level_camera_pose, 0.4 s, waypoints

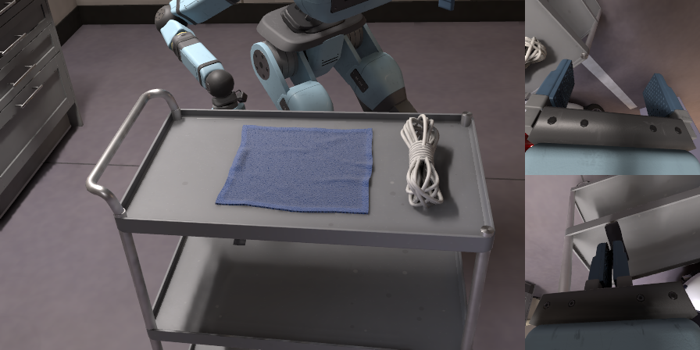R -155 960 1485, 13 98 -18, 97 -17 -19, 7. L 425 566 1430, 0 100 0, 82 0 58, 94. Camera 1680, -5 59 81, 100 8 0
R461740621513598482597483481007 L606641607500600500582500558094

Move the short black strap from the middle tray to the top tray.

R457715622533594492588466466005
